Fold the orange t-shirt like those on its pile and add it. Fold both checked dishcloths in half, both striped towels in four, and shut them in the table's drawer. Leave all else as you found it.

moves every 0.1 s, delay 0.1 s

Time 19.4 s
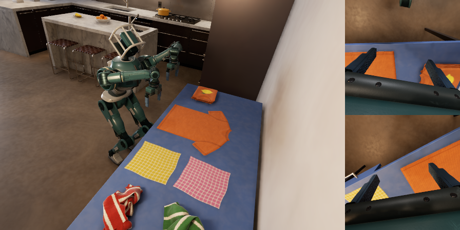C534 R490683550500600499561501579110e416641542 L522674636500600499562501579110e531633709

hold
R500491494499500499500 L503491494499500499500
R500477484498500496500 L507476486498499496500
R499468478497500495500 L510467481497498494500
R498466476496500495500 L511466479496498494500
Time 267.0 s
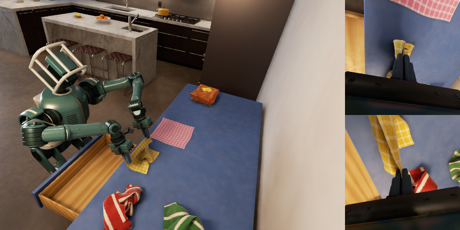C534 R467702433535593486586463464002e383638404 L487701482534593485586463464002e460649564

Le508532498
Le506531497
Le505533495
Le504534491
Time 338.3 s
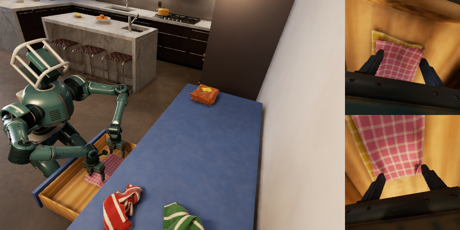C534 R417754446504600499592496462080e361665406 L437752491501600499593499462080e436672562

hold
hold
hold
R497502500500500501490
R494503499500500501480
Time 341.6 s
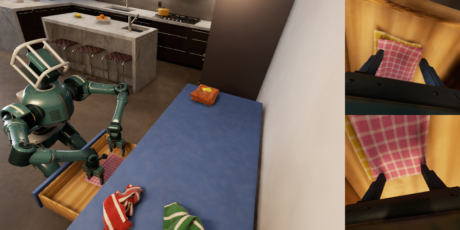C534 R416757444500600500593500462079e361668406 L437748491501600500593499462080e436671563

R499465502 L496478502
R499462502 L496476502
R499462502 L496476502
R499468502e494484500 L497480502
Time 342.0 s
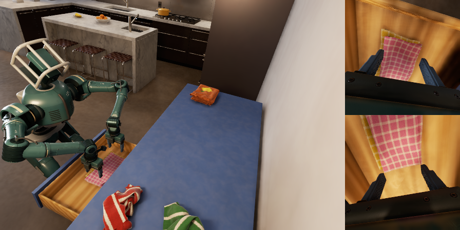C534 R415741445500600500592500462079e357661405 L435738492501600500593499462080e435666565

R499476502e496487501 L498485502
R500487501e497493500 L499492500
Re499497500 L500497500
hold
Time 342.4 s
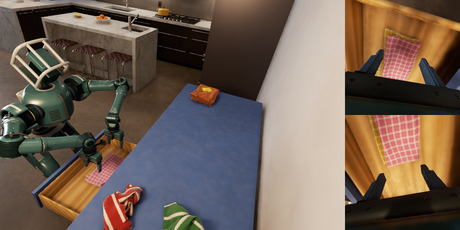C534 R415733445500600500592500462079e355656405 L435733493501600500593499462080e435662566

L500500500
hold
hold
R500489500500500500494 L500490500500500501494
R502477500500500500483 L501479500500500501483
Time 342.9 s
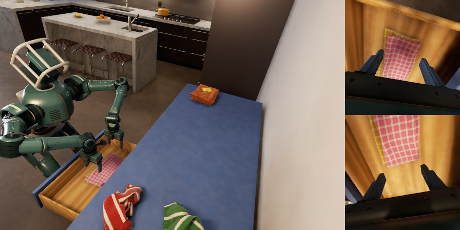C534 R415732445499600500592501462078e355655405 L435732493500600500593500462080e435662566

R504466500 L503468500500500500500
R506460498500500500485 L506462499500500500481
R507456497 L508458499
R508456495500500499500 L509458500500500500496
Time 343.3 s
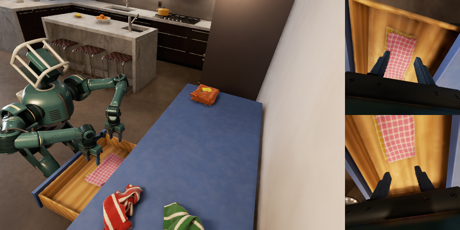C534 R417716445500600500592500462050e353650406 L436717492500600500593500462051e434656567

R511457492499500497500e495482506 L512459501500500498500
R514457489498500495500 L515460501499500496500
R516460486497500494500 L518462501499500496500
R518463483497500493500 L521465502499500496500
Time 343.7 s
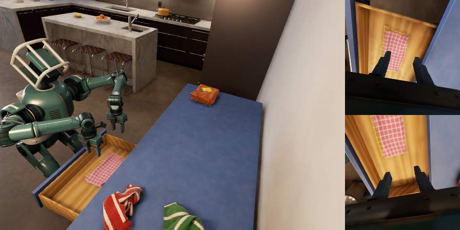C534 R422697441505600498592494462050e351643408 L442699492503600498592496462050e432649568

R516471485498500494500 L519472502499500496500
R512479488499500496500 L514480502499500497500
R507489493499500498500 L508489501
hold
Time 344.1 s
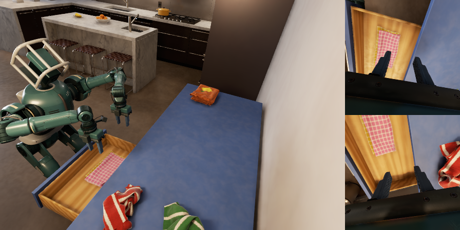C534 R428685435513599495592486462050e351640410 L449688493508600497592491462050e430644568

hold
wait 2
B501500500
B508497500
B522491500
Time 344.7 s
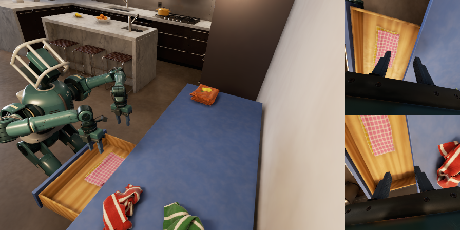C534 R428685434513599495592486462050e351640410 L450688493508600497592491462050e430644567

B536486501
B546482501
B550480501
L500500500 B547481501
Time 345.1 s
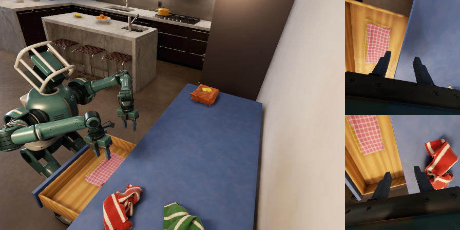C534 R441685422513599495592486462050e362640399 L463688481508600497592491462050e440644557

B539484501
B527489500
B513495500
hold
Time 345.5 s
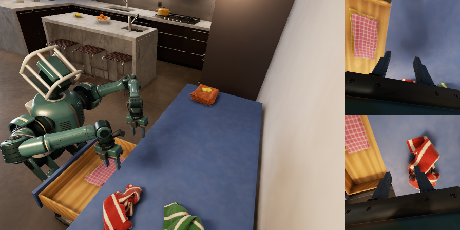C534 R454686410513599495592486463050e376640386 L475688469508600497592492462050e454644544

hold
hold
hold
hold
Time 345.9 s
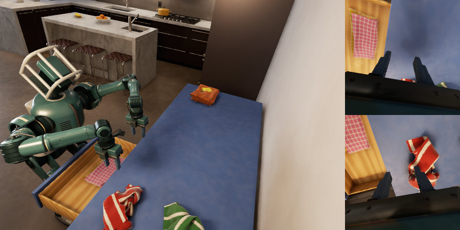C534 R453685411513599495592486463050e376640386 L475688470508600497592491462050e454644544

hold
R506504502500500501497
R512510504501500502491
R518516506501500503500
R521520507501500503493
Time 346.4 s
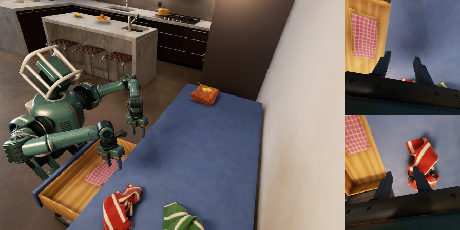C534 R456687411511599496592488463041e379641387 L475688469508600497592491462050e454644544

R521523507501500503500
R519525505501501503500
R517526503501501503500
R515527502501500503500
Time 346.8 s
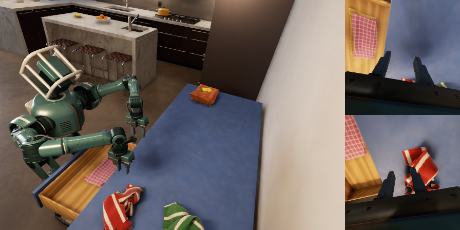C534 R465697414506600497592493462034e389646392 L475688469508600497592491462050e454644544

R513528501501500503500
R511528500501500503497
R508524499501500502500
R505517499
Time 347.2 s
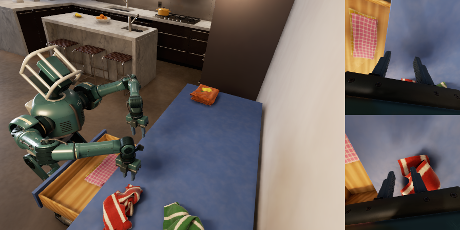C534 R471709414501600499592499462034e397653396 L475688469508600497592491462050e454644544

R503509499500500501500
hold
hold
hold
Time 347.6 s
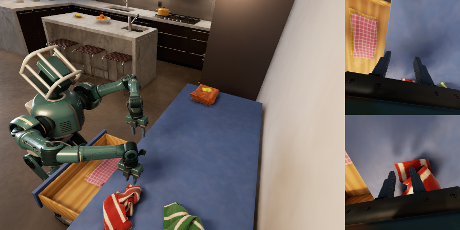C534 R473714414500600500592500462031e399656397 L475688469508600497592491462050e454644544

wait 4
R499500500
hold
hold
hold
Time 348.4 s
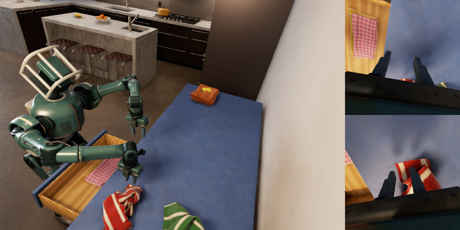C534 R472714414500600500592500462031e399656397 L475688469508600497592491462050e454644544

R500504500
R500509500
R500513500
R500515500
R499515499
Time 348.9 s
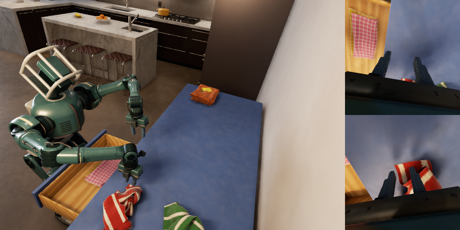C534 R472717414500600500592500462031e399657397 L475688469508600497592491462050e454644544

R499515499
R500513499
R500510499
R500505500
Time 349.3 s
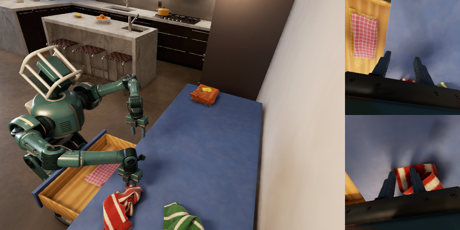C534 R472724414500600500592500462031e399660396 L475688469508600497592491462050e454644544

hold
hold
R500503500500500500496
hold
